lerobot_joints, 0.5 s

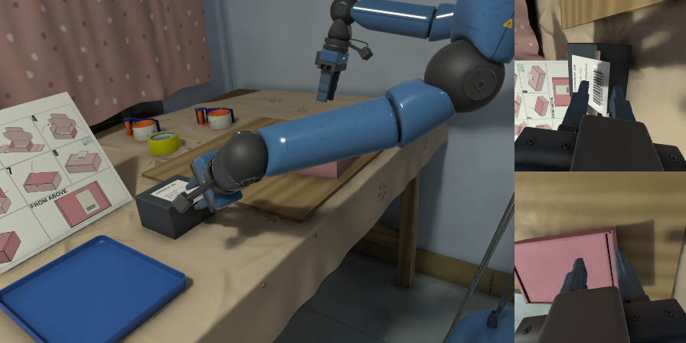R joints -15 26 76 9 -90 4, 609 -38 149, 16 21 -96, 23 -96 -17, 40. L joints 43 12 69 54 -54 -165, 570 469 85, 82 -14 -56, -55 10 -83, 31. Torso joints 770. Base. Camera -15 880 434, 65 -64 -41, -73 -67 -11
{"right_j1.pos": -14.9, "right_j2.pos": 25.7, "right_j3.pos": 76.4, "right_j4.pos": 9.3, "right_j5.pos": -89.6, "right_j6.pos": 3.6, "right_grip.pos": 43, "left_j1.pos": 42.7, "left_j2.pos": 11.8, "left_j3.pos": 69.3, "left_j4.pos": 54.0, "left_j5.pos": -54.2, "left_j6.pos": -165.2, "left_grip.pos": 33, "t1.pos": 770.1, "forward.pos": 0.0, "left.pos": 0.0, "turn_left.pos": 0.0}

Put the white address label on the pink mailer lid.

{"right_j1.pos": -14.9, "right_j2.pos": 25.9, "right_j3.pos": 76.2, "right_j4.pos": 9.3, "right_j5.pos": -89.5, "right_j6.pos": 3.6, "right_grip.pos": 43, "left_j1.pos": 42.7, "left_j2.pos": 12.0, "left_j3.pos": 69.0, "left_j4.pos": 54.0, "left_j5.pos": -54.2, "left_j6.pos": -165.2, "left_grip.pos": 0, "t1.pos": 770.0, "forward.pos": -0.1, "left.pos": -0.1, "turn_left.pos": 0.0}
